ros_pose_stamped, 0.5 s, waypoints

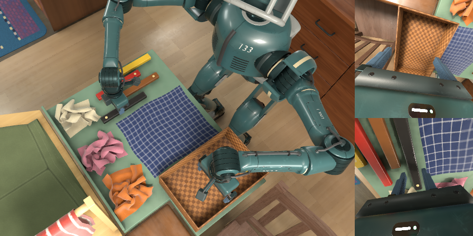R 522 -133 45, 0 0 -100, 1 100 0, 40. L 460 328 205, 0 0 -100, 0 -100 0, 110. Base. Camera 734 437 1212, -28 -31 -91, -79 61 4
right_pose: {position: {x: 0.5216, y: -0.1328, z: 0.0448}, orientation: {x: -0.003, y: -1.000, z: 0.000, w: 0.001}}
right_gripper: {position: 0.0404}
left_pose: {position: {x: 0.4602, y: 0.3282, z: 0.2048}, orientation: {x: 1.000, y: 0.001, z: 0.000, w: 0.000}}
left_gripper: {position: 0.1100}
base: {forward: 0.0000, left: 0.0000, turn_left: 0.000}

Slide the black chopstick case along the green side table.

right_pose: {position: {x: 0.5291, y: -0.1364, z: 0.0228}, orientation: {x: -0.003, y: -1.000, z: 0.000, w: -0.001}}
left_pose: {position: {x: 0.4601, y: 0.3282, z: 0.2048}, orientation: {x: 1.000, y: 0.000, z: 0.000, w: 0.000}}
